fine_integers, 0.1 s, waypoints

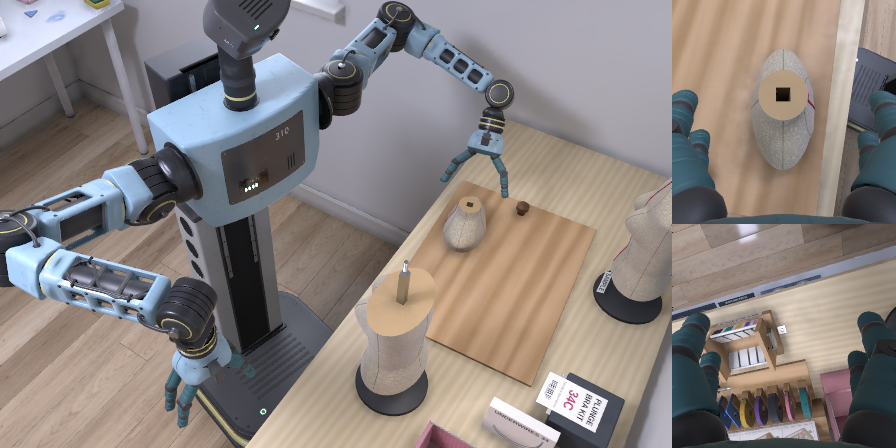R 409 -345 1053, 0 0 -100, 0 100 0, 112, tips 19 -66 131, 19 66 131, -19 66 131, -19 -66 131. L 317 452 927, 29 -57 -77, -89 -45 0, 112, tips 19 73 127, 19 -73 127, -19 -73 127, -19 73 127. Base. Camera 924 -525 1996, -51 45 -74, 66 75 0
40913,-34516,105291,-20,-31396,10,11170,1858,-6584,13116,1857,6568,13122,-1857,6568,13122,-1857,-6568,13122,31691,45151,92713,22666,-13875,8227,11170,1887,7316,12680,1857,-7338,12666,-1857,-7323,12695,-1857,7341,12675,0,0,0

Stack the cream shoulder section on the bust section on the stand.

40907,-34577,105272,-22,-31407,1,11170,1858,-6583,13117,1857,6567,13122,-1857,6567,13122,-1857,-6567,13122,32066,44509,89547,22681,-13878,8217,11170,1887,6916,12980,1857,-6938,12966,-1857,-6823,12995,-1857,6841,12975,7,44,-1
